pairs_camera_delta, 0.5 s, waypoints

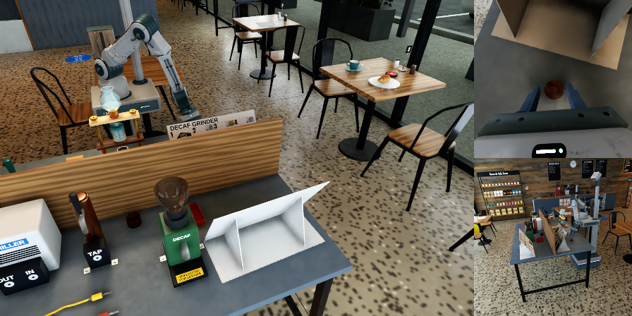R -215 -118 1642, 33 92 24, -73 40 -55, 52. Base. Camera 949, -1 -81 -58

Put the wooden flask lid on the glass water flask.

position x=+1 y=+45 z=+31 | base forward=+0 left=+0 turn_left=+0.0
